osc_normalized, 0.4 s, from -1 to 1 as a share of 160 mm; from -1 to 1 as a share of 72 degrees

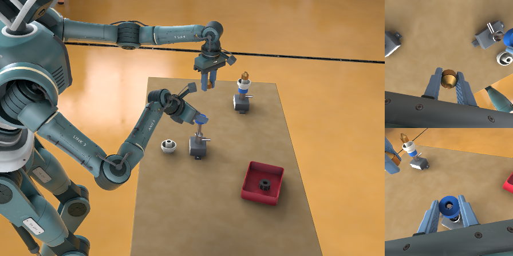R 581 -18 961, 72 38 -59, 47 -88 1, 35. L 628 121 999, 1 0 -100, -83 -55 0, 26. Base. Camera 260 -1528 1997, 16 80 -57, 99 -15 6

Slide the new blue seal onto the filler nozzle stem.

[-0.002, 0.000, -0.172, 0.007, -0.003, 0.001, 0.53, 0.000, 0.000, 0.000, 0.000, 0.000, 0.000, 1.00, 0.000, 0.000, 0.000]
